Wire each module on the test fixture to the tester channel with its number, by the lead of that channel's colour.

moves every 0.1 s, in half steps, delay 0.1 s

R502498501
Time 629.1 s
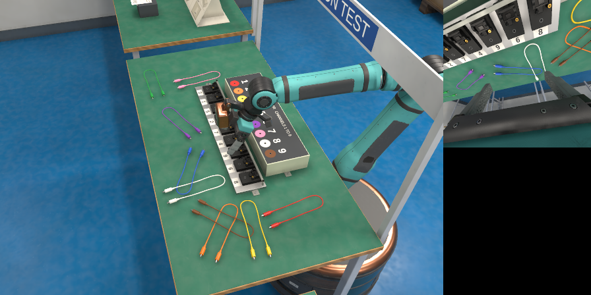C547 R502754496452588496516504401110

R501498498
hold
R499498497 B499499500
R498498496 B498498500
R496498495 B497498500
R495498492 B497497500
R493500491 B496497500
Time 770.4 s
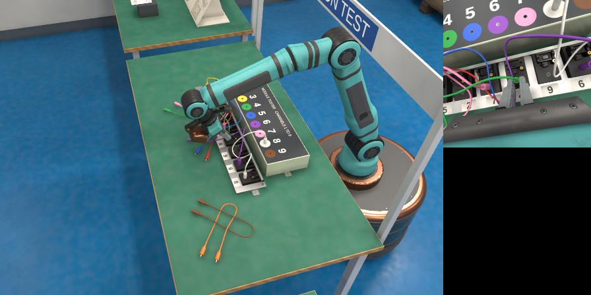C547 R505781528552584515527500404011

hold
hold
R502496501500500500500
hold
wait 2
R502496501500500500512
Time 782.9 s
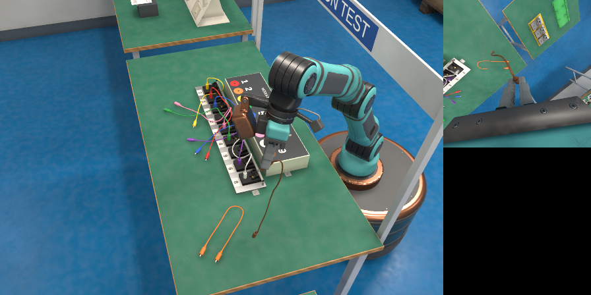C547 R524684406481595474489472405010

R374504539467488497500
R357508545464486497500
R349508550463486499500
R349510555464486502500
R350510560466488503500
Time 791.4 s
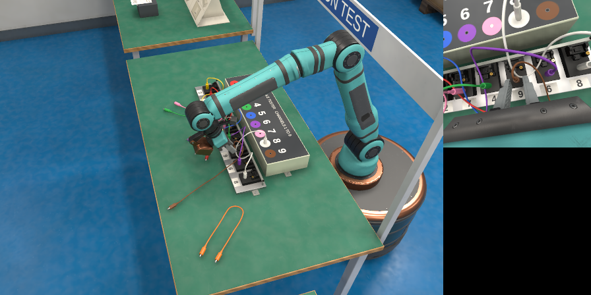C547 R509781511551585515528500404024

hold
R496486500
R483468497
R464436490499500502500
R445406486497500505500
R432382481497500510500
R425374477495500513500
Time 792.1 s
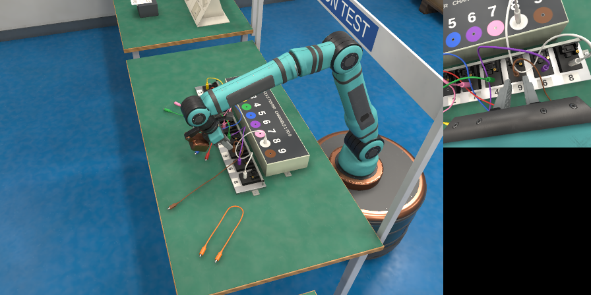C547 R504773510550585514528500404024

R424388467489498522500
R425416453482496531500
R423458429475490543500
R423494406468486551500
R420526388465480556500
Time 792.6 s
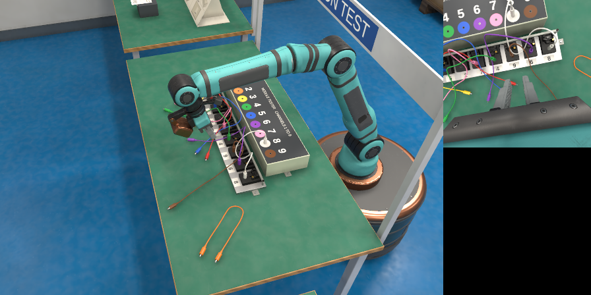C547 R489753502535593508531496405024

R420544376464478560500
R420556371465476563500
R422562368466476566500
R423564371466476566500
R425564372468478565500
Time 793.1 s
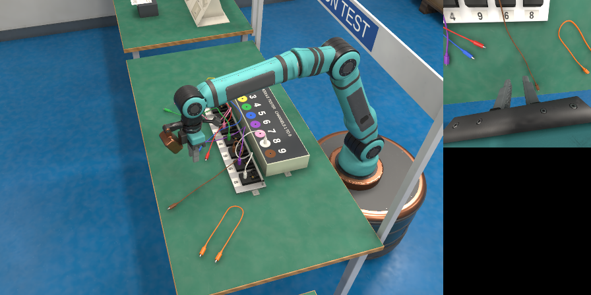C547 R473762478497599487547490412024

R433558386473480561500
R444550402478484552500
R462536431484488539500
R475522455489492526500
R486512476494496518500
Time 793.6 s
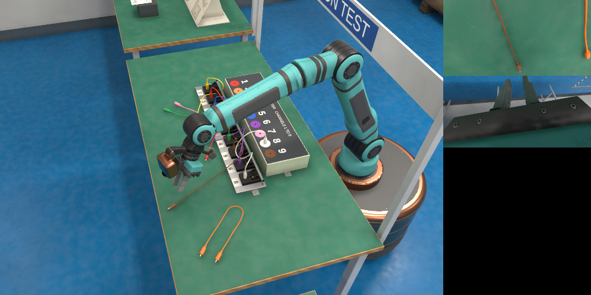C547 R460773456464588469561497421024

R494506487497498510500
R497502494
hold
R500498500499500502500
hold
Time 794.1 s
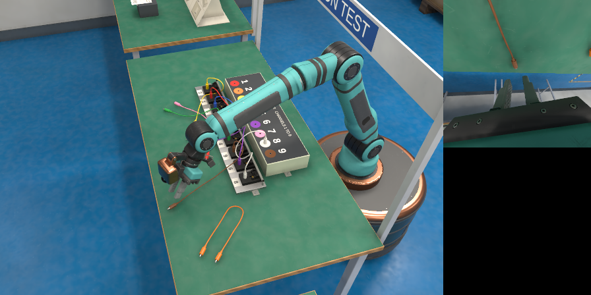C547 R458776452458584466563500422024

hold
hold
R501498503498500503500
R499502502493500508500
R498510499489500514500
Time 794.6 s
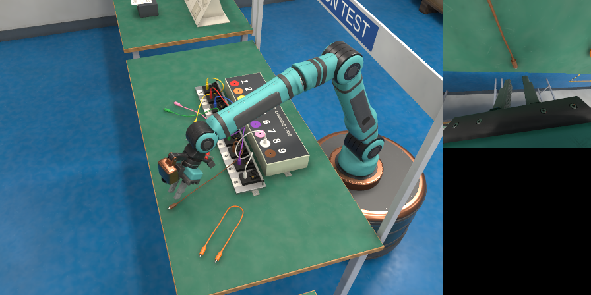C547 R457776452457583465563500422024

R497522498482500522500
R495536497476500528500
R495548497475500530500
R495552501480502525500
R496550502486502520500
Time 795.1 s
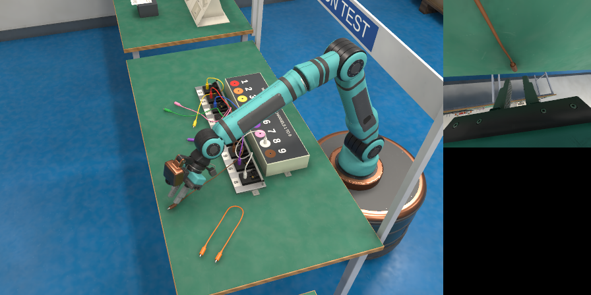C547 R456781451446572456563500422024

R498538503
R501528503
hold
hold
hold
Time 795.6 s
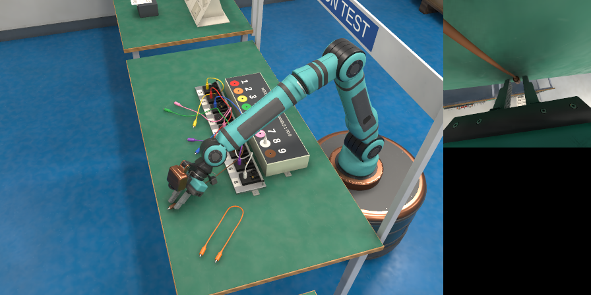C547 R456789451440564452562500422024

hold
R502498501498500499476
hold
hold
R501496503
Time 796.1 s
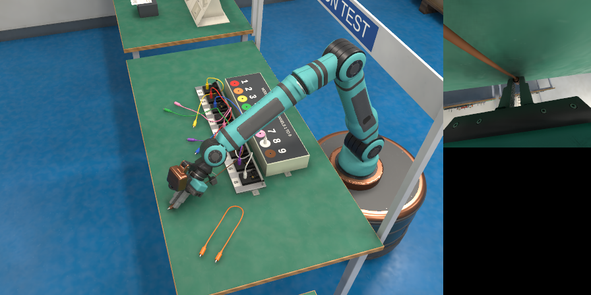C547 R456790451440564452562500422011

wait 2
R502482501501500503500
R505464503
R513430510508496507500
R525402520515492509500
R544384531529484517500
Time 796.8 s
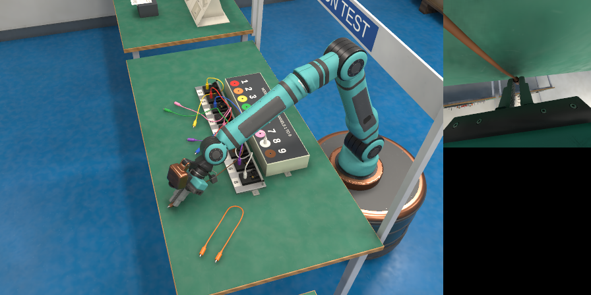C547 R456786452440564452563501422011

R562382544541478524500
R574392551550472530500
R582404553554470530500
R588418552555470528500
R590426551556470526500
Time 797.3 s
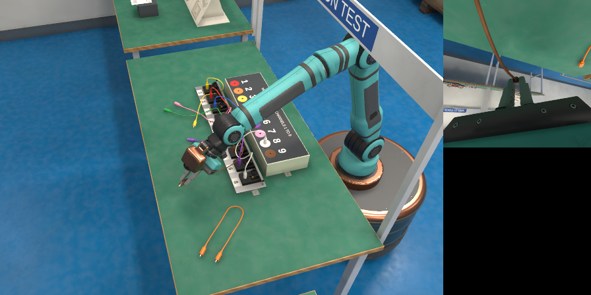C547 R468764459436566461571532437011

R592432552556468526500
R592436552559468526500
R593440551560468524500
R594442549560468520500
R594444549560468517500
